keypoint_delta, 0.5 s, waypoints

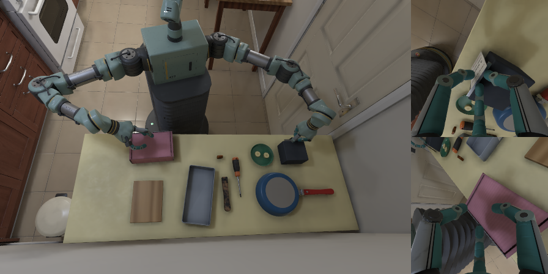R -180 935 393, 70 71 5, -70 71 -10, 52, tips 0 -34 147, 30 17 146, -29 17 147. L 585 989 450, 0 100 -1, 89 -1 -46, 21, tips 0 18 147, 16 -9 147, -16 -10 147. Base. Camera 1079, 9 91 40, 99 -10 0

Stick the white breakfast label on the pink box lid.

R501499501504498500497504499i499500500m500500500 L501503519482496482516498465t500489500i491505500m508504500 B500500500
